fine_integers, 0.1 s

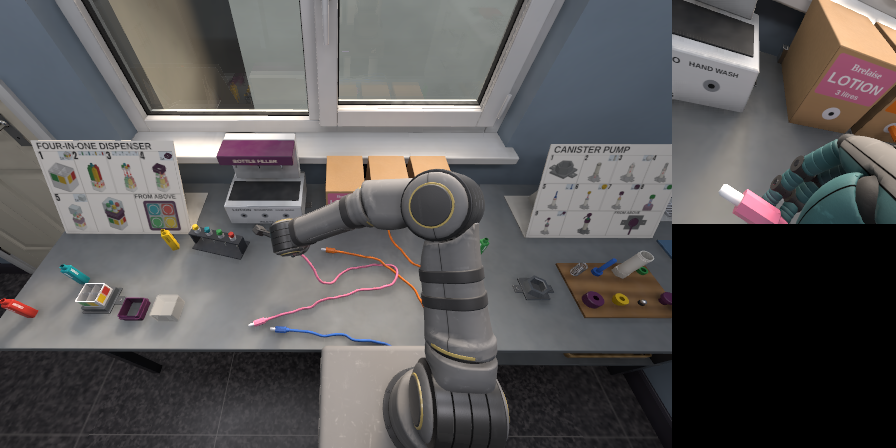R 435 270 111, -1 31 -95, 82 -54 -19, 9, tips 11 28 104, 21 51 105, 5 49 105. Base. Head 0 52. Camera 15 159 772, 62 0 -79, 0 -100 0
43479,26975,11135,-25188,-13229,-1943,932,1149,2806,10417,2065,5055,10540,530,4940,10477,0,0,0,15,9083

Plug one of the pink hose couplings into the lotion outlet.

45156,22909,11196,-26097,-10423,-2012,0,1487,5111,9446,1802,3838,10081,467,4030,10030,-3,-1,0,20,9081
